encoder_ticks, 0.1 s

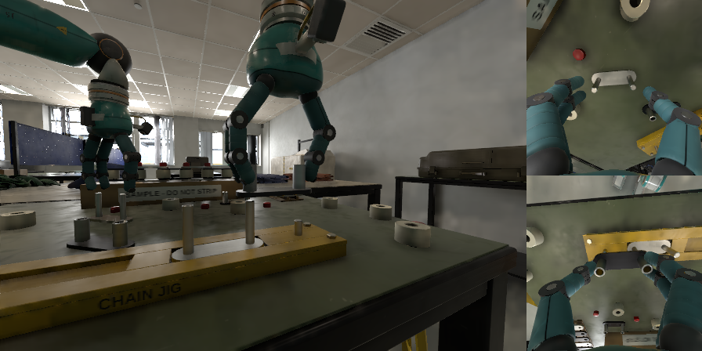R joints 133 50 -78 112 111 -88 -22, 402 -18 100, 0 0 -100, -39 92 0, 66, tips 0 -33 146, 12 49 146, -12 50 146. L joints 125 82 -89 97 -74 88 -71, 534 301 73, 1 0 -100, -37 -93 -1, 83, tips 0 51 145, 12 -50 147, -12 -49 147. Torso joints 371. Base. Camera 185 2 102, 100 3 -5, 3 -100 0
3565,2615,1161,3324,3310,1044,1802,66,0,-33,146,12,49,146,-12,50,146,3473,2983,1036,3148,1206,3053,1238,83,0,51,145,12,-50,147,-12,-49,147,371,0,0,2048

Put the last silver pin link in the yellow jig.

3563,2615,1160,3325,3307,1046,1803,51,0,-22,144,12,40,146,-12,40,146,3468,2982,1035,3147,1203,3048,1236,84,0,51,146,12,-50,147,-12,-50,146,371,0,0,2048
